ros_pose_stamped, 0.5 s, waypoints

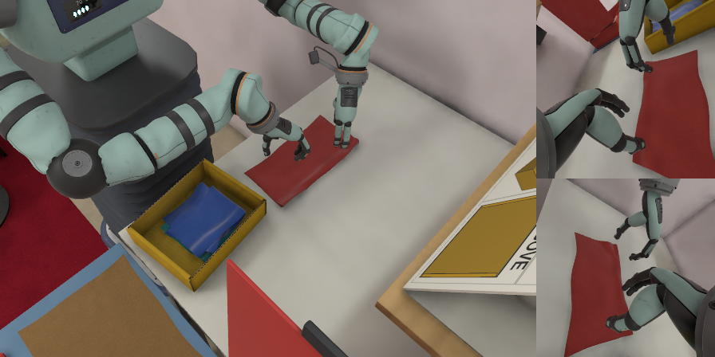R 410 121 81, -10 -5 -99, 74 67 -11, 50, tips 12 8 104, 18 71 105, 4 70 105. L 460 249 77, -10 7 -99, -66 75 12, 50, tips 12 -8 104, 18 -70 105, 3 -70 105. Base. Camera 773 -317 780, -40 43 -81, 74 67 -1
right_pose: {position: {x: 0.4101, y: 0.1209, z: 0.0807}, orientation: {x: -0.405, y: -0.913, z: 0.046, w: 0.035}}
right_gripper: {position: 0.0499}
right_thumb: {thumb_x: 0.0124, thumb_y: 0.0080, thumb_z: 0.1044}
right_index: {index_x: 0.0178, index_y: 0.0708, index_z: 0.1054}
right_middle: {middle_x: 0.0038, middle_y: 0.0703, middle_z: 0.1055}
left_pose: {position: {x: 0.4597, y: 0.2486, z: 0.0773}, orientation: {x: 0.353, y: -0.934, z: -0.049, w: 0.036}}
left_gripper: {position: 0.0497}
left_thumb: {thumb_x: 0.0125, thumb_y: -0.0081, thumb_z: 0.1044}
left_index: {index_x: 0.0179, index_y: -0.0705, index_z: 0.1052}
left_middle: {middle_x: 0.0034, middle_y: -0.0703, middle_z: 0.1050}
base: {forward: 0.0000, left: 0.0000, turn_left: 0.000}

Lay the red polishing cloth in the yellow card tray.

right_pose: {position: {x: 0.3726, y: 0.1428, z: 0.0731}, orientation: {x: -0.181, y: -0.983, z: 0.017, w: 0.004}}
right_gripper: {position: 0.0501}
right_thumb: {thumb_x: 0.0125, thumb_y: 0.0079, thumb_z: 0.1044}
right_index: {index_x: 0.0178, index_y: 0.0710, index_z: 0.1054}
right_middle: {middle_x: 0.0038, middle_y: 0.0704, middle_z: 0.1054}
left_pose: {position: {x: 0.4553, y: 0.2322, z: 0.0679}, orientation: {x: 0.114, y: -0.993, z: -0.015, w: 0.003}}
left_gripper: {position: 0.0496}
left_thumb: {thumb_x: 0.0126, thumb_y: -0.0078, thumb_z: 0.1044}
left_index: {index_x: 0.0179, index_y: -0.0705, index_z: 0.1051}
left_middle: {middle_x: 0.0035, middle_y: -0.0704, middle_z: 0.1050}
base: {forward: 0.0002, left: 0.0000, turn_left: 0.000}
